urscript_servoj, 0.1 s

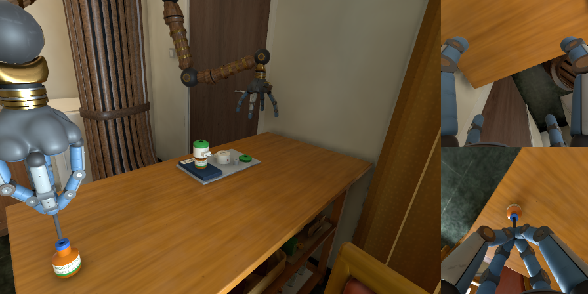R joints 89 56 -86 77 56 -87 -73, 525 -733 164, 0 0 -100, 49 87 0, 1, tips 0 -9 178, 10 0 179, 0 11 179, -10 0 179. L joints -2 11 11 103 -2 -113 81, 599 305 156, 0 0 -100, 0 -100 0, 195, tips 0 110 179, 110 0 179, 0 -110 179, -110 0 179. Torso joints 567. Base. Camera 953 -932 427, -39 85 -36, 90 43 4
servoj([1.5553, 0.9774, -1.4937, 1.3519, 0.9757, -1.5101, -1.2661]) # right
rq_move(254) # right
set_thumb([0.000, -0.009, 0.178]) # right
set_index([0.010, 0.000, 0.179]) # right
set_middle([0.000, 0.011, 0.179]) # right
set_ring([-0.010, 0.000, 0.179]) # right
servoj([-0.0368, 0.1917, 0.1890, 1.7914, -0.0389, -1.9786, 1.4058]) # left
rq_move(0) # left
set_thumb([0.000, 0.110, 0.179]) # left
set_index([0.110, 0.000, 0.179]) # left
set_middle([0.000, -0.110, 0.179]) # left
set_ring([-0.110, 0.000, 0.179]) # left
set_torso([0.567])
set_base([0.000, 0.000, 0.0000])

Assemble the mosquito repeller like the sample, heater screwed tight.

servoj([1.5488, 0.9653, -1.4972, 1.3301, 0.9650, -1.4897, -1.2739]) # right
rq_move(255) # right
set_thumb([0.000, 0.004, 0.170]) # right
set_index([-0.010, 0.001, 0.165]) # right
set_middle([0.000, -0.010, 0.165]) # right
set_ring([0.010, -0.002, 0.166]) # right
set_base([0.000, 0.000, -0.0002])
